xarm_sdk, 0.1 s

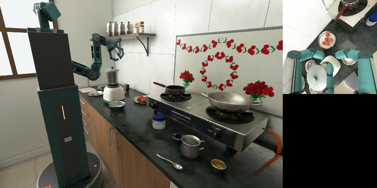R -144 -477 421, -20 -56 -81, -24 83 -51, 34, tips 0 -26 136, 22 12 136, -22 13 136. Base. Camera -1231 106 503, 77 -56 -30, -59 -81 0
arm.set_servo_cartesian([-144.2, -476.6, 420.8, -147.7, -17.3, -174.4])
arm.set_gripper_position(195)
arm.move_thumb(0.0, -25.6, 136.2)
arm.move_index(21.5, 12.4, 136.1)
arm.move_middle(-21.8, 12.6, 136.2)
base.move(0.0, 0.0, 0.0)

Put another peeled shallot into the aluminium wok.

arm.set_servo_cartesian([-144.4, -476.5, 420.8, -147.7, -17.2, -174.4])
arm.set_gripper_position(196)
arm.move_thumb(0.0, -25.7, 136.4)
arm.move_index(21.6, 12.6, 135.9)
arm.move_middle(-21.8, 12.7, 136.2)
base.move(49.1, 0.0, -0.1)
